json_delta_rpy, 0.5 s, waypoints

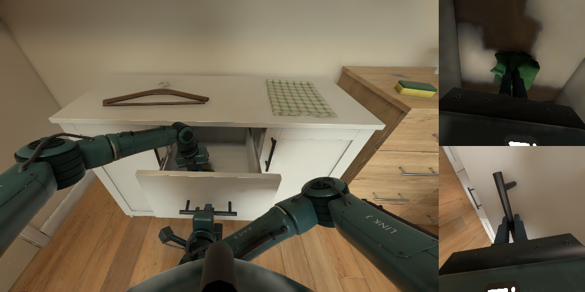R 372 33 671, 86 -4 -51, 51 -2 86, 12. L 549 78 625, 0 -20 -98, -2 -98 20, 5. Base. Head 0 41. Camera 113 0 1157, 75 0 -66, 0 -100 0

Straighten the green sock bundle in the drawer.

{"right": {"grip": 0.00}, "left": {"position": {"x": -1.5, "y": -23.8, "z": 40.0}, "rotation": {"roll": 5.1, "pitch": -0.1, "yaw": 0.0}, "grip": 0.00}}
